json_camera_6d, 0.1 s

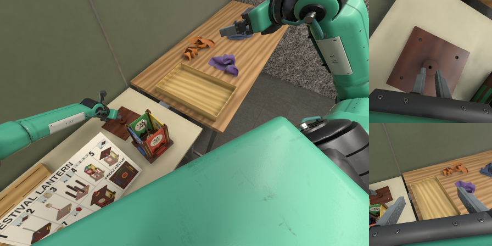R 160 -296 433, -40 -35 85, 79 -60 12, 110. L -393 -37 864, 9 14 99, 97 19 -12, 20. Base. Camera 800, 0 -54 -84
{"right": {"position": [0.160, -0.296, 0.433], "rotation": [-0.467, -0.721, -0.511, 0.790, -0.600, 0.125], "gripper": 0.110}, "left": {"position": [-0.393, -0.037, 0.864], "rotation": [0.206, -0.971, 0.123, 0.975, 0.192, -0.116], "gripper": 0.020}, "base": [0.000, 0.000, 0.000]}

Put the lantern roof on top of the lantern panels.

{"right": {"position": [0.160, -0.296, 0.433], "rotation": [-0.468, -0.721, -0.512, 0.790, -0.601, 0.124], "gripper": 0.110}, "left": {"position": [-0.392, -0.036, 0.869], "rotation": [0.206, -0.971, 0.123, 0.975, 0.192, -0.116], "gripper": 0.020}, "base": [0.000, 0.000, 0.000]}
